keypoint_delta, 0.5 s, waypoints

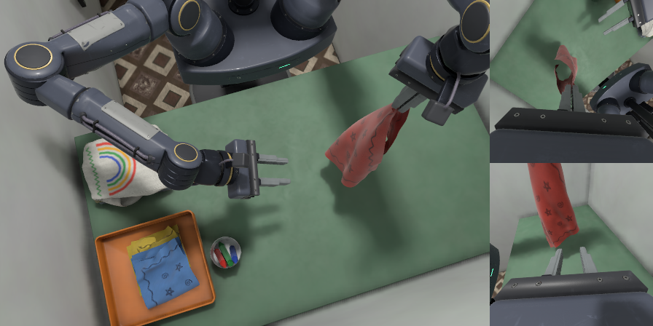R 76 737 173, 88 47 7, 7 0 -100, 33. L 259 552 247, -8 100 2, -84 -8 54, 2. Base. Camera 984, 0 97 25, 100 0 0

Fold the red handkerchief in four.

R503501489495502514501502514 L496500512514502501510498483 B500500500
